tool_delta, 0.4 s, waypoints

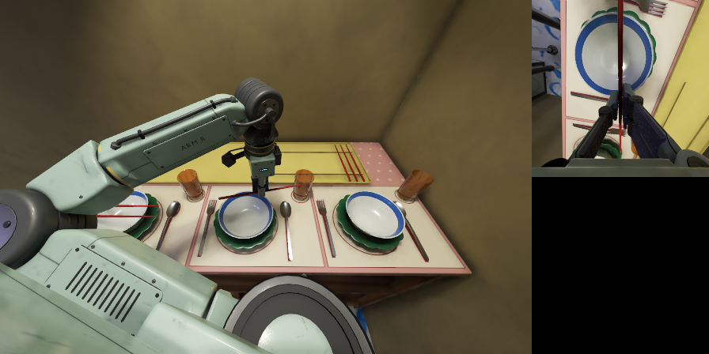R -13 387 312, 0 100 1, -20 -1 98, 5. Base. Head 20 47. Camera 533, 0 73 68, 100 0 0

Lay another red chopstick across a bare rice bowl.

R555469553501500524495 B500500500 E499500
